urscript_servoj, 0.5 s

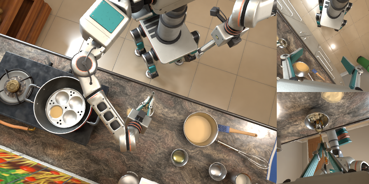R joints 103 59 -114 72 -78 126 18, 481 -392 118, -47 64 -61, -81 -59 0, 8. L joints 122 2 -85 90 -102 117 -128, 414 -65 290, 0 0 -100, 0 100 0, 144. Torso joints 246. Camera 588 -495 1068, -18 7 -98, 43 90 -1
servoj([1.7920, 1.0373, -1.9816, 1.2490, -1.3669, 2.1948, 0.3146]) # right
rq_move(241) # right
servoj([2.1235, 0.0318, -1.4831, 1.5728, -1.7804, 2.0407, -2.2383]) # left
rq_move(0) # left
set_torso([0.246])

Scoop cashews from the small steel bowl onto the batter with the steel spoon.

servoj([1.9234, 1.1502, -1.9654, 1.6648, -1.5470, 1.8217, 0.7952]) # right
rq_move(244) # right
servoj([2.1214, 0.0321, -1.4839, 1.5739, -1.7810, 2.0393, -2.2371]) # left
